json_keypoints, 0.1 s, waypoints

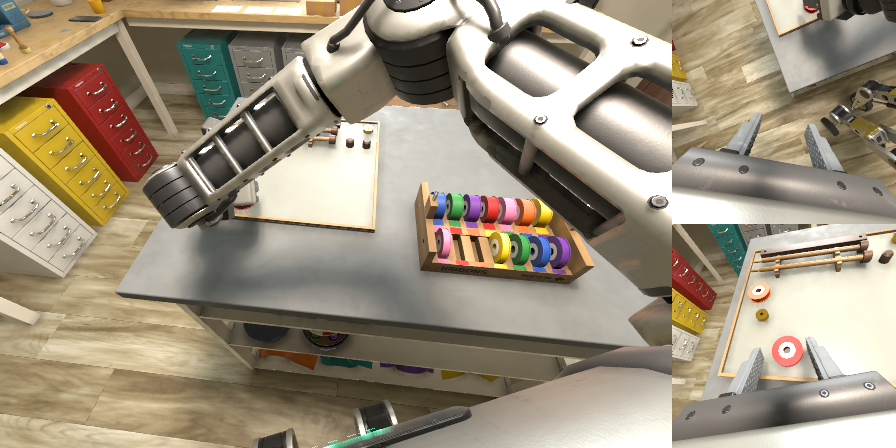R 521 73 59, 74 -11 -67, -14 -99 0, 60. L 335 327 217, 31 -15 -94, -79 -59 -17, 61. Base. Head -14 52. Camera 112 -18 428, 60 -15 -79, -24 -97 0
{"right": {"points": [433.1, 85.3, 139.5, 527.1, 112.1, 59.4, 515.8, 33.3, 59.3]}, "left": {"points": [297.4, 345.1, 329.7, 302.8, 303.9, 210.1, 366.7, 351.1, 224.0]}, "base": [0.0, 0.0, 0.000], "head": [-0.245, 0.906]}

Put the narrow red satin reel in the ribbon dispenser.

{"right": {"points": [445.2, 83.1, 114.4, 538.9, 110.4, 33.9, 526.9, 30.6, 33.3]}, "left": {"points": [297.7, 344.4, 329.6, 303.2, 303.5, 209.9, 366.7, 351.3, 223.7]}, "head": [-0.240, 0.906]}
